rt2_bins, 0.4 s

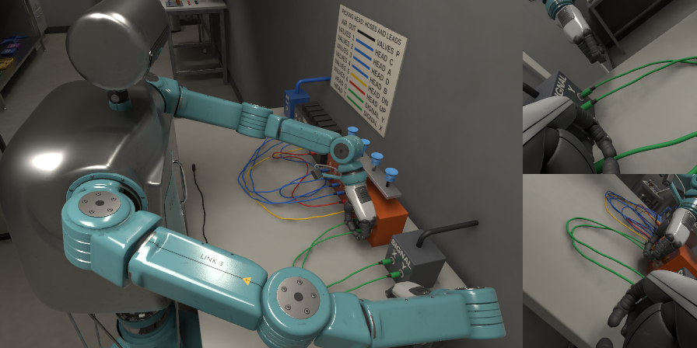R 592 -282 35, 0 -1 -100, -9 100 -1, 7, tips 18 31 106, 18 64 108, 6 43 74. L 582 -32 36, -5 -2 -100, -35 94 0, 0, tips 17 -38 105, 20 -53 108, 6 -45 63. Base. Camera 262 -648 716, 10 79 -60, 99 -12 0

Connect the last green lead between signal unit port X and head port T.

0 128 128 128 128 128 128 235 128 128 128 128 128 128 128 128 128 131 128 128 128 128 128 255 128 128 128 128 128 128 128 128 128 128 128 128
